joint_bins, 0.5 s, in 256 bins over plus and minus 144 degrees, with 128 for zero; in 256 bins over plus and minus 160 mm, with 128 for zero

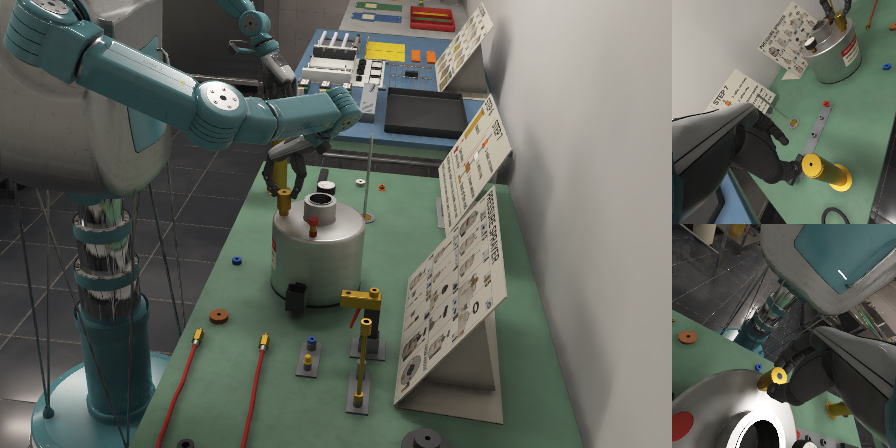R joints 68 0 -74 52 93 -102 -114, 413 -11 219, 0 0 -100, -97 25 0, 25, tips 15 26 124, 24 66 125, 7 67 125. L joints 41 103 -73 118 100 -19 -25, 330 425 250, 0 0 -100, -87 50 0, 18, tips 15 -24 124, 15 -70 125, 6 -44 74. Torso joints 394. Base. Camera 607 -1321 868, -5 88 -48, 99 10 6

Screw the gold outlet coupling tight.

120 143 134 153 124 150 171 21 129 134 126 128 124 127 128 125 127 128 128 128 128 128 128 128 48 128 128 128 128 128 128 128 128 128 128 128 128 128
